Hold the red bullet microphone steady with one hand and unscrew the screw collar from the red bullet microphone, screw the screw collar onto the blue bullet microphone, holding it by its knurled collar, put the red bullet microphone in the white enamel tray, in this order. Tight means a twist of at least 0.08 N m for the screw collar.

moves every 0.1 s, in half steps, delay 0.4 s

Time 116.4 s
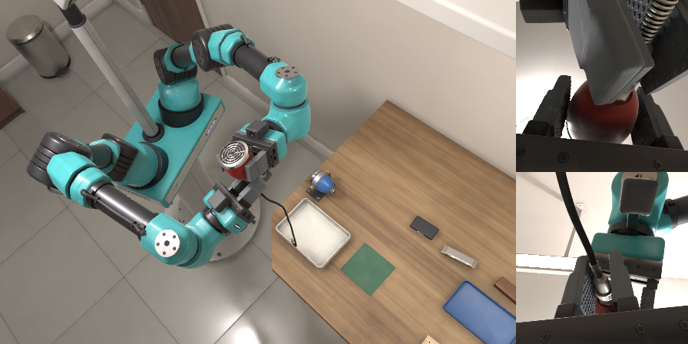C561 R470700353579475556447519583018 L460684349445467423584480449060

R499498496509548495500
R499498494509544495500
R497498496508540497500
R497498496506528499500
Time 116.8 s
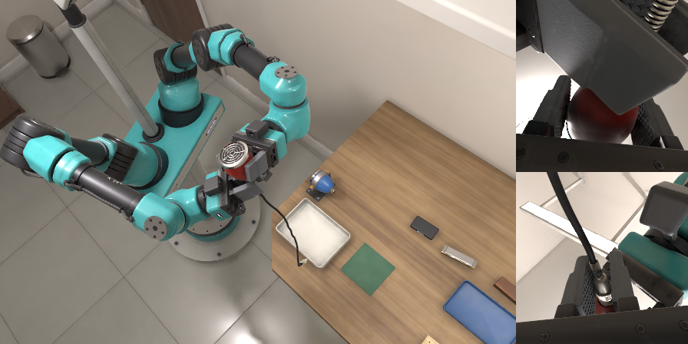C561 R470700351594468507496511599018 L460684349445467423584479449061

R498500498502516500500
R498500498500508498500
hold
R500498502
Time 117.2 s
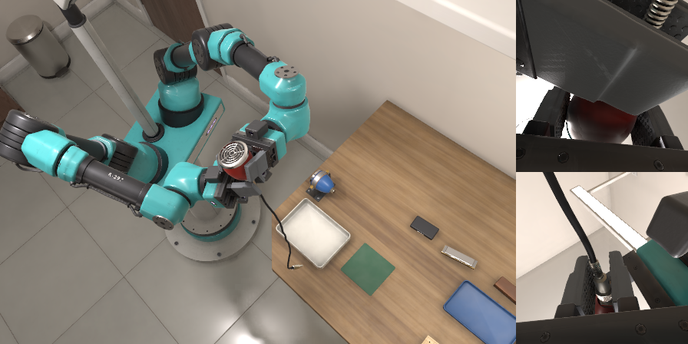C561 R470700350590466474529503596018 L460684349446467423584479450061

hold
R500498502500500500510
R500498502500500500506
R500500500
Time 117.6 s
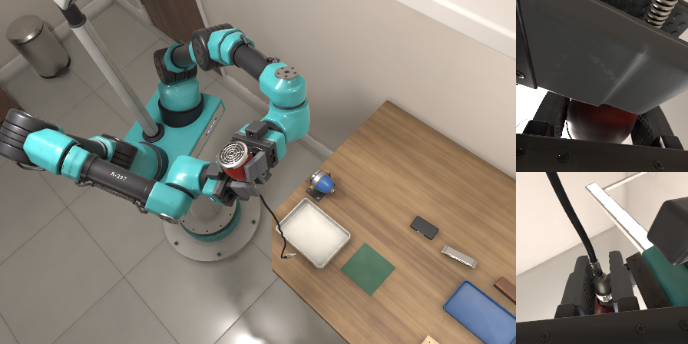C561 R470700350588466466537502593018 L460684349446467423584479450060

hold
R500500502498494500500
R503500506496476501500
R503502506492462503500
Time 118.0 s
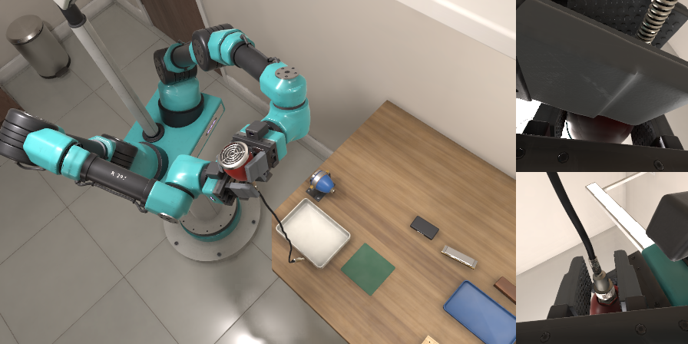C561 R470700350588466466537502593027 L460684349446467423584479450060

R501502504491456505500
R501500504491454505500
R501500506491452505500
R501502506491450507500
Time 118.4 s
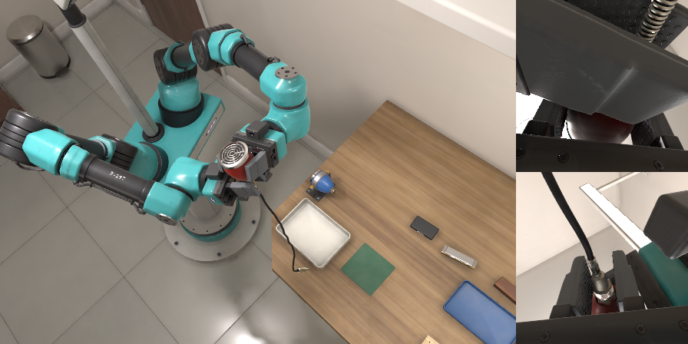C561 R470700350590465473530503595024 L460684349446467423584479450060

R499502508487438508500
R497502510485424508500
R496504511483416511500
R493504509483414509500
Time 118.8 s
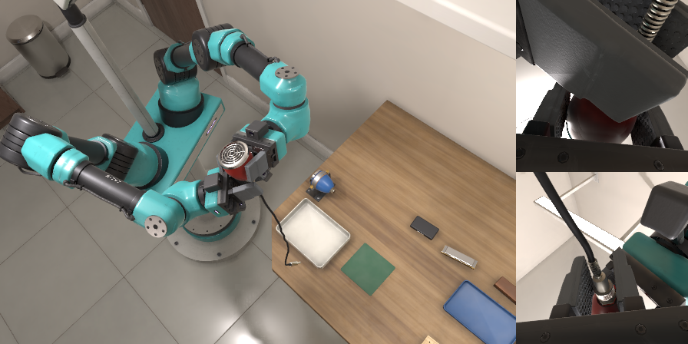C561 R470700351594467508496511599024 L460684349446467423584479450060

R493504509485418508500
R493502507487426506500
R495502505488444504500
R496502503494462503500
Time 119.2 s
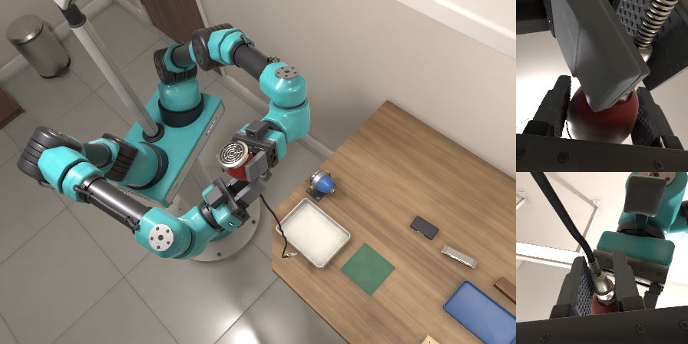C561 R470700353578476558445519582024 L460684349446467423584479450060

R497498505498480500500
hold
hold
hold
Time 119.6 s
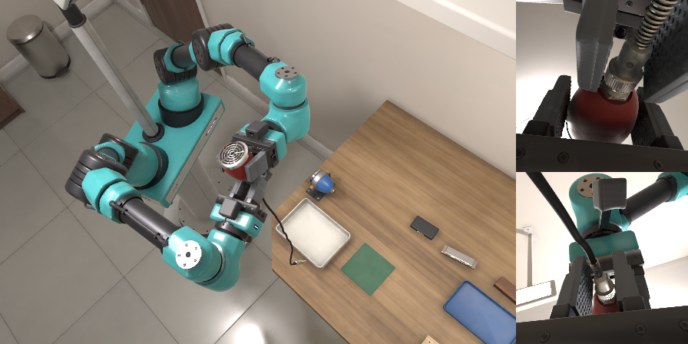C561 R468701354539488591411521541024 L460684349446467423584479450060

R500500500
R500500498498500500476
R500500498496500499500
R502500500498510498500
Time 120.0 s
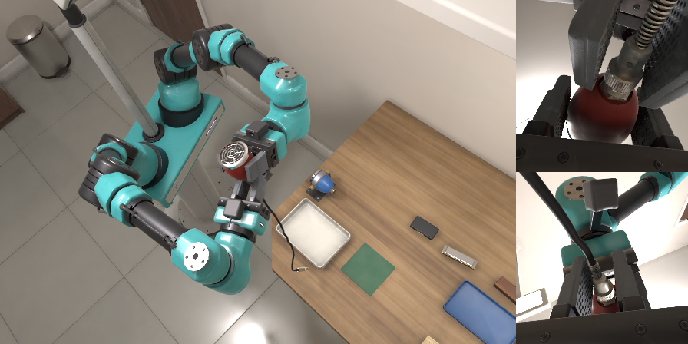C561 R468700355531489595408521532024 L460684349446467423584479450060

R504498499503528495500
R506496499509548493500
R507496495513564492500
R505496495513574492500
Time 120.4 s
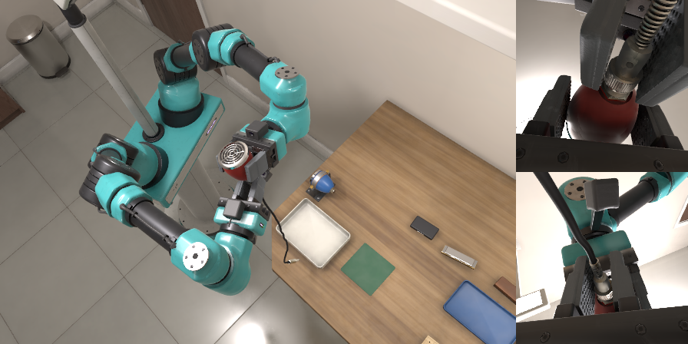C561 R468700354531490595408522532019 L460684349446467423584479450060

R505498493515578490500
R505498491515576490500
R504498489515576492500
R501498492513570492500
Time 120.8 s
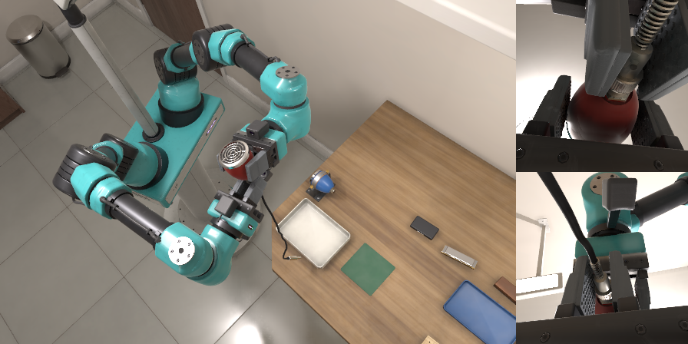C561 R469700354558483579424523561018 L461684349445467423584479450060

R501498492511560494500
R501498494511552494500
R499498494509548495500
R499500494509546495500
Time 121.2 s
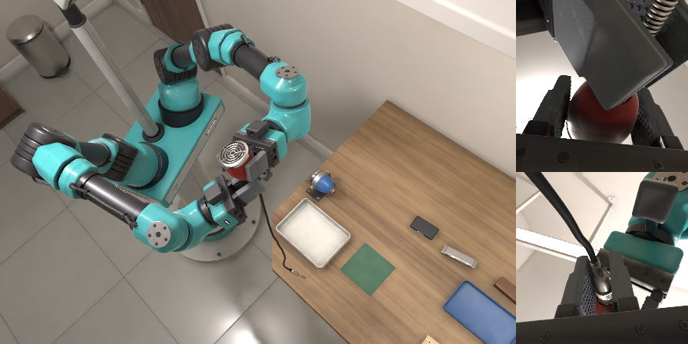C561 R470700352590471533472518594018 L461684349445467423584479450061

R499498494507542495500
R499500496506530497500
R500500498504518497510
R500500498502508498506
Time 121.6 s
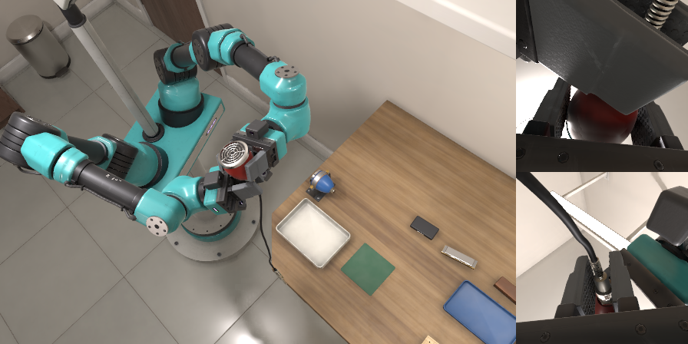C561 R470700351594466491513510599018 L460684349445467423584479450061

R500500500500502500500
hold
R500500502498496500500
R503500504496480501500
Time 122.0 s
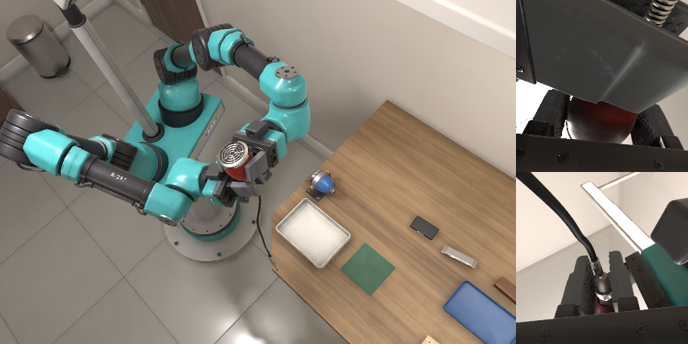C561 R470700350588464468536504593021 L460684349446467423584479450060

R503500506492464503500
R501500506491456507500
R501500506491452507500
R501502506491452507500
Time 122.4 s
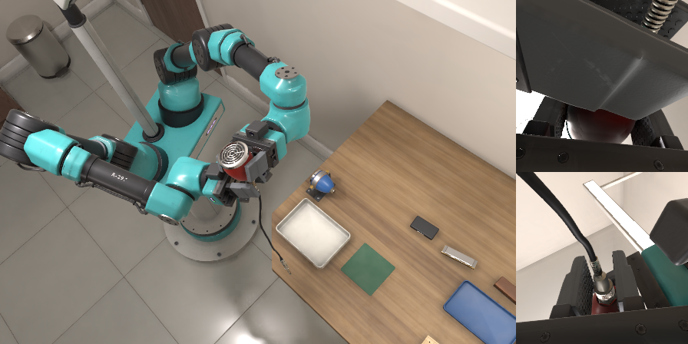C561 R470700350588464468536505593024 L460684349446467423584479450060

R501502506491452507500
R499500508487442508500
R497502510483424511500
R496504511484416513500
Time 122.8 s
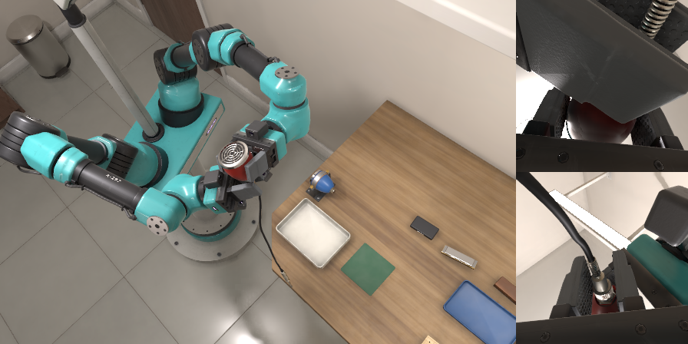C561 R470700351594466498506511599024 L460684349446467423584479450060

R495504509484416513500
R493502507483420511500
R493504507485426508500
R493502507489440506500
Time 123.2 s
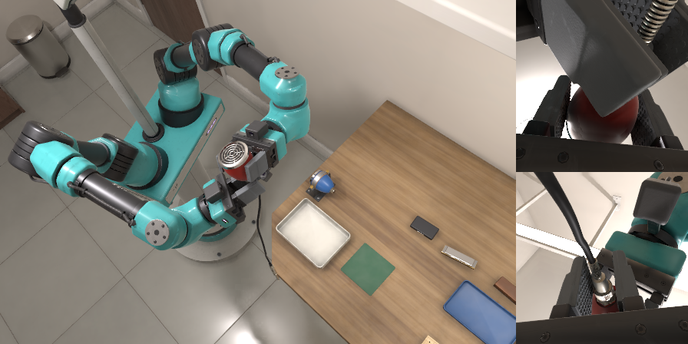C561 R470700353586473543461520590024 L460684349446467423584479450060

R497502505492460503500
R496500503496478503476
hold
R500498502502498498500
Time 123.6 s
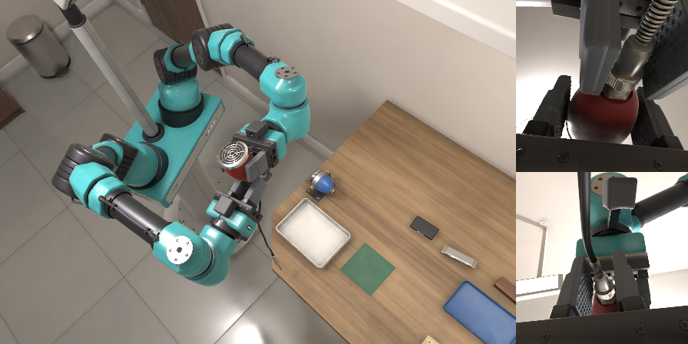C561 R469700354549488587417523550024 L460684349446467423584479450060

hold
R502498500502508498500
R502498500505526495500
R504496497511546492500
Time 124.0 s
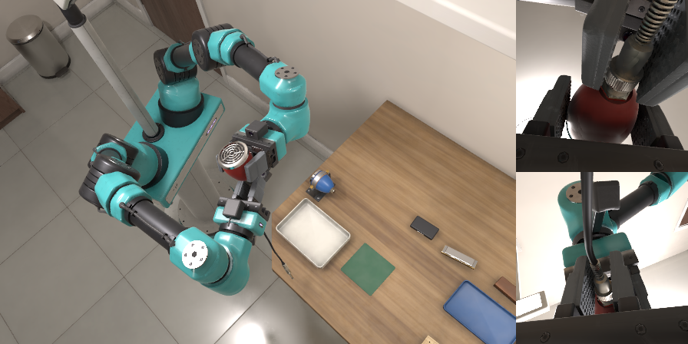C561 R468701354531492595408522532019 L460684349446467423584479450060

R505496495513562492500
R505496495515572490500
R505496493515576490500
R505496491515576492500
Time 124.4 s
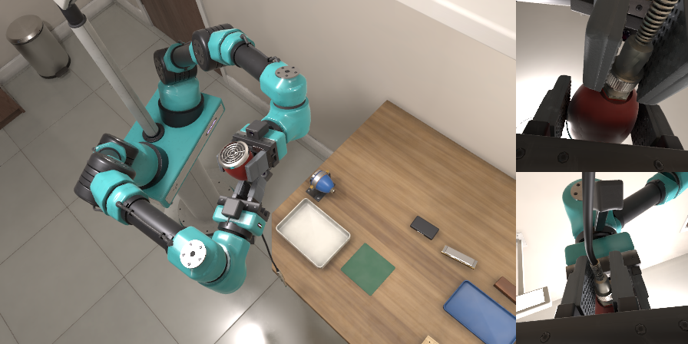C561 R469701354539490591411523541018 L460684349445467423584479450060

R503496492515576492500
R503498492513572492500
R501498492511562492500
R499498492511554494500
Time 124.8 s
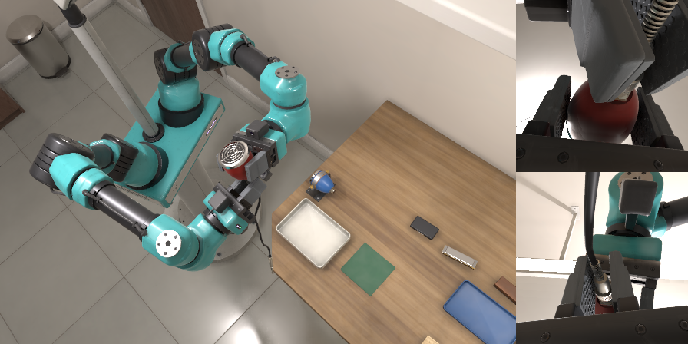C561 R470700353577477560444521580018 L460684349445467423584479449060

R497498494509550495500
R499498494509546495500
R499498494507542495500
R497500496505532495500
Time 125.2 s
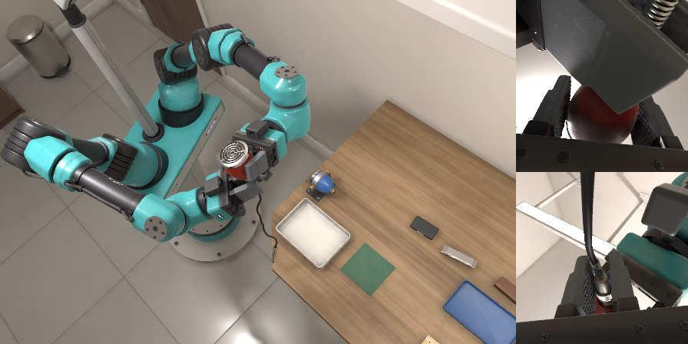C561 R471700351594468511493514599018 L460684349445467423584479450061

R498500498504520497500
R500500498502510500500
R500500500500504500500
hold
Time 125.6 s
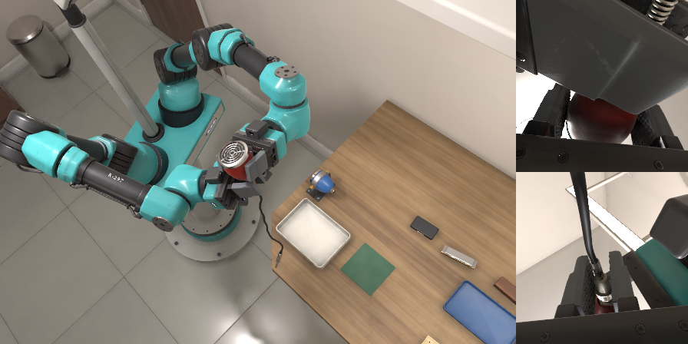C561 R470700350591465480524507597018 L460684349446467423584479450061

hold
R498498502500500500510
R498498502500500500506
R500500500
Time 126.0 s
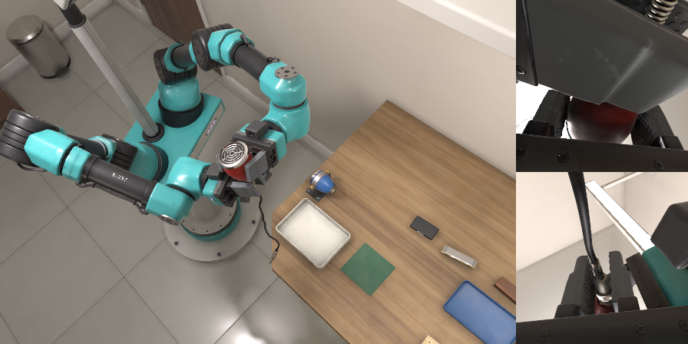C561 R470700349587464467537504593018 L460684349446467423584479450060

hold
R500500500500498500500
R501500504496482501500
R503500506492466503500
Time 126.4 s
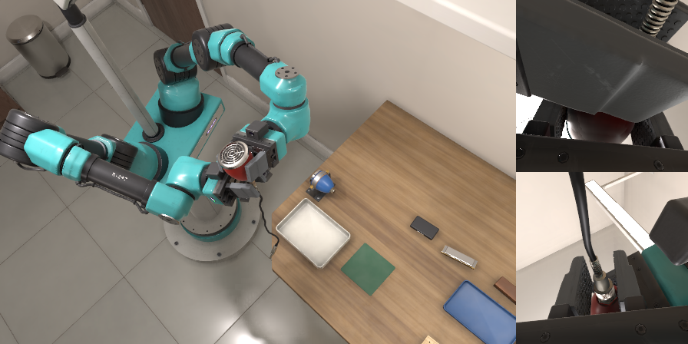C561 R470700350587464467537504593025 L460684349446467423584479450060

R503500504491458507500
R501500504491454507500
R501502504491452507500
R499502506491452507500
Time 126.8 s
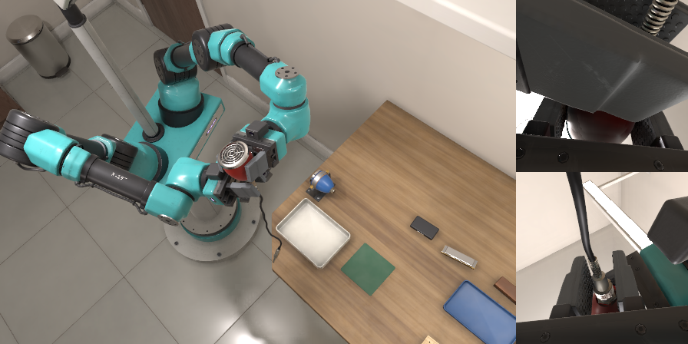C561 R470700350589464472532505595024 L460684349446467423584479450060

R499500510489444508500
R499502510485428508500
R497504510481416511500
R493504509482414513500
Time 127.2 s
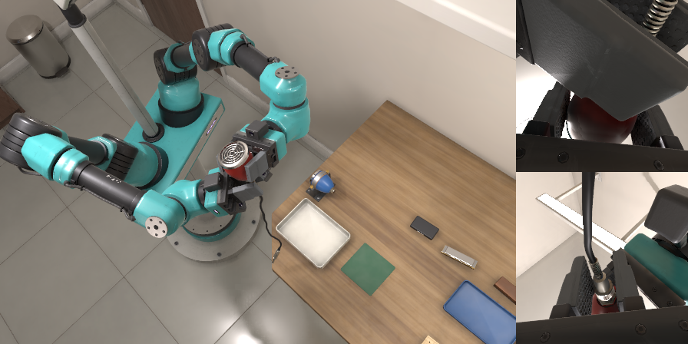C561 R471700351594467505499513599024 L460684349446467423584479450060

R493504509484418513500
R493504507485426510500
R493502507489438506500
R495502505492456503500
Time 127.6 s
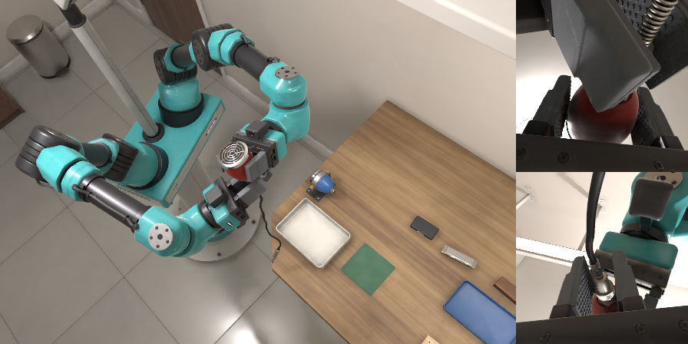C561 R470700353580476555449521584024 L460684349446467423584479450060

R498502502496474503500
R498498502
hold
hold
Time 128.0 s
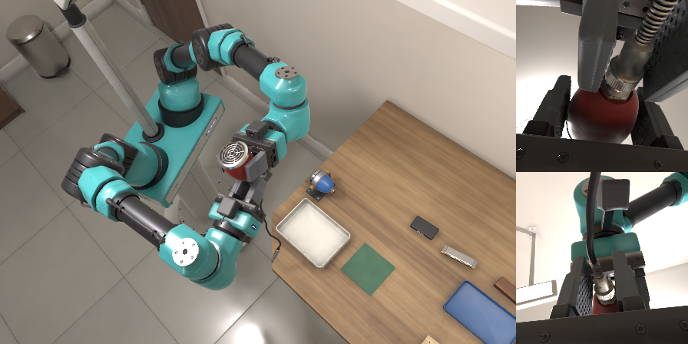C561 R468701354542490590412522543024 L460684349446467423584479450060

hold
R500500500500500498476
hold
hold
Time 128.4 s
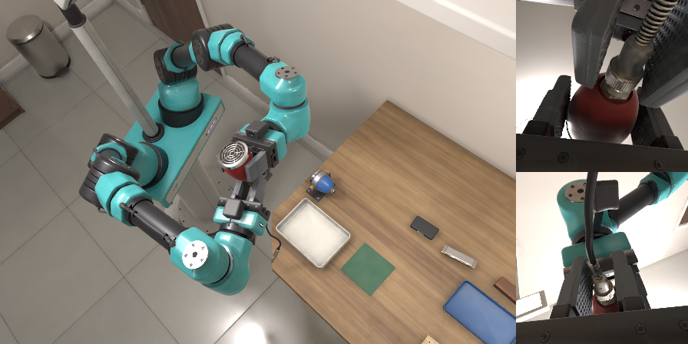C561 R468701355531492595408522532024 L460684349446467423584479450060

hold
R500500500502504500500
R504498499506522497500
R506498497509542495500
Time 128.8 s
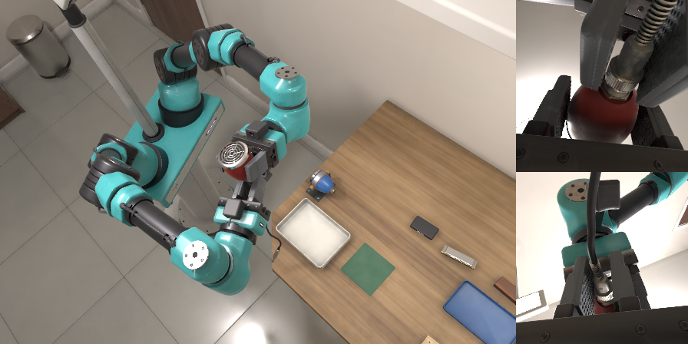C561 R468701355531492595408523532020 L460684349446467423584479450060

R505496495511560492500
R505496493513572492500
R505496493515576492500
R505498491515576490500
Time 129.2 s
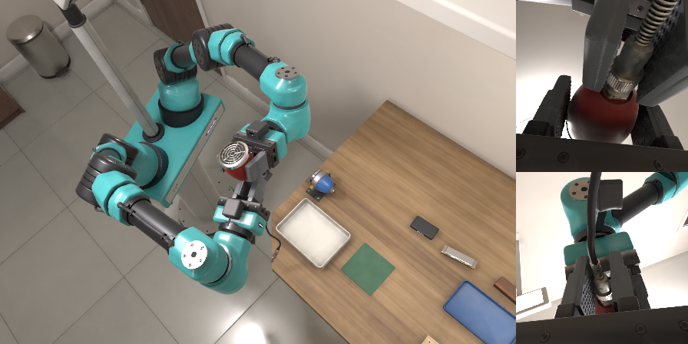C561 R468701355534490594409523535018 L460684349446467423584479450060

R505498491515576490500
R503498490515572492500
R501498492513564494500
R499498492511554494500
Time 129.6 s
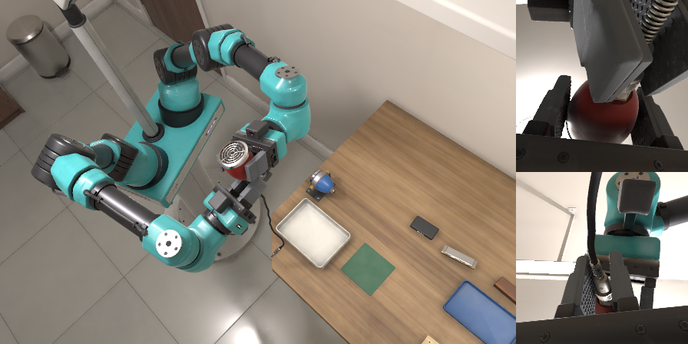C561 R470700353576478562442522579018 L460684349445467423584480449060

R499498494509548495500
R499500494509546495500
R499498494509544495500
R499500496507534495500
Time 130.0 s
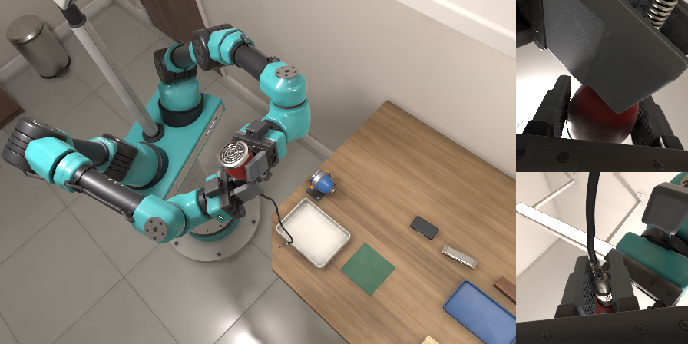C561 R471700351593469518486515598018 L460684349445467423584479450061

R497500496504524497500
R498500498502512498500
hold
R500500502500500500500
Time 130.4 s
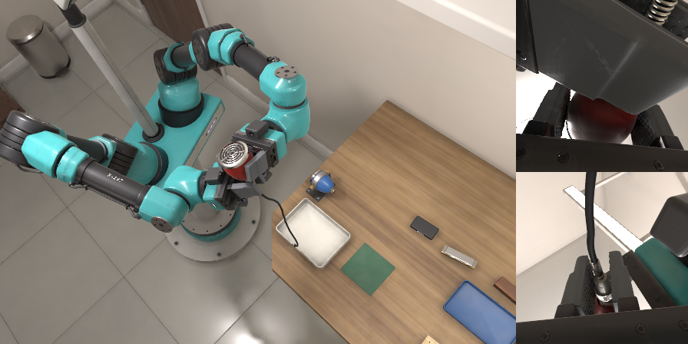C561 R470700350591465478526507596018 L460684349446467423584479450061

hold
R500500500500500500510
R500500500500500500506
hold
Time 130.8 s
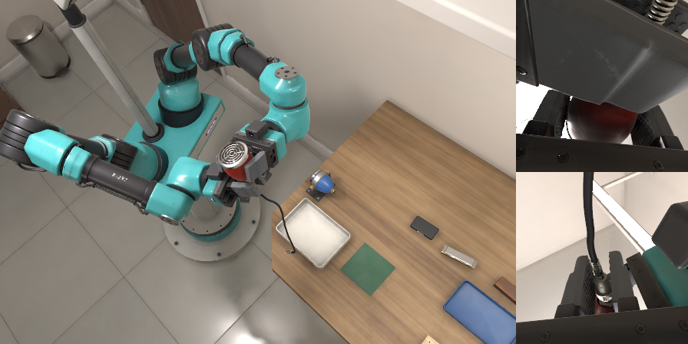C561 R470700349587464467537504593018 L460684349446467423584479450060

hold
hold
R501498504498486500500
R503498506494468503500
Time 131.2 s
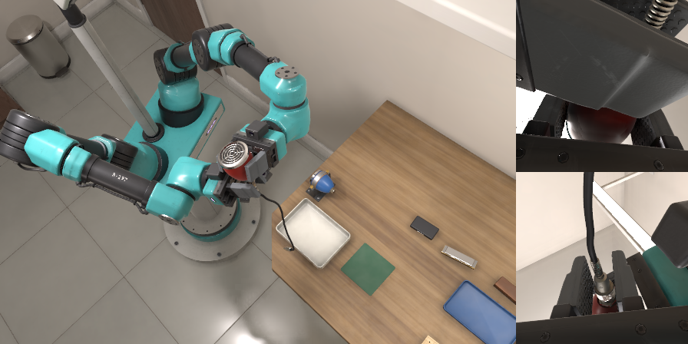C561 R470700349587464467537504593024 L460684349446467423584479450060

R503500504491458505500
R501502504489454508500
R499502506491452507500
R499502506491452507500
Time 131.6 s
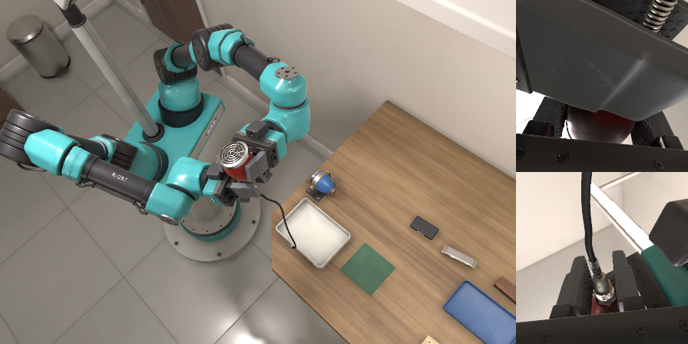C561 R470700350589464471533505594024 L460684349446467423584479450060

R501502508489448508500
R499500510485432508500
R496502511483418511500
R495506509484414513500
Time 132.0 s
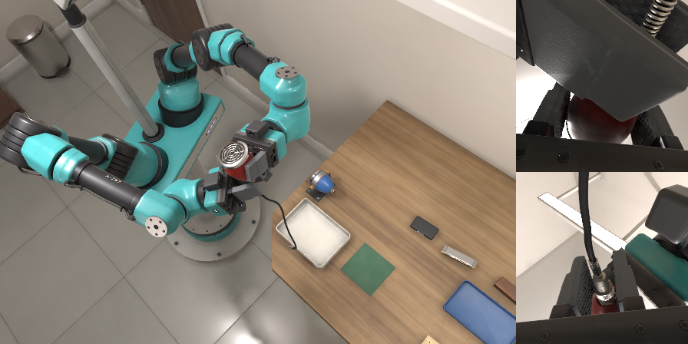C561 R470700351594467504500512599024 L460684349446467423584479450060

R493506509484416513500
R493504509485424510500
R493502507487434508500
R495502505491452505500
